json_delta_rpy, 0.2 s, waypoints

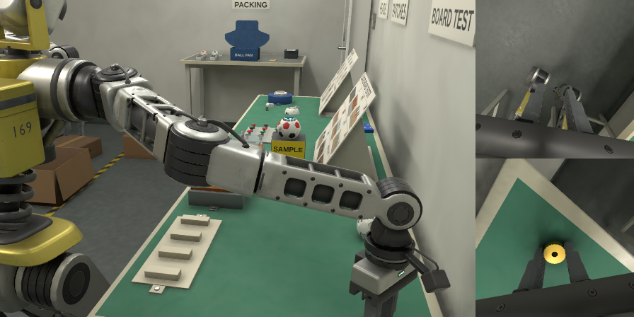R -75 -739 816, 0 0 -100, -86 50 0, 29. L 326 130 939, 0 0 -100, 32 -95 0, 30. Base. Camera -682 -717 1291, 89 31 -33, 33 -94 0

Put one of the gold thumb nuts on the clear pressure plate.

{"right": {"position": {"x": 1.2, "y": 1.0, "z": 5.6}, "rotation": {"roll": 0.0, "pitch": 0.0, "yaw": -0.1}, "grip": 0.19}, "left": {"rotation": {"roll": -0.1, "pitch": 0.0, "yaw": 0.0}}, "base": {"forward": 0.1, "left": 0.0, "turn_left": 0.0}}
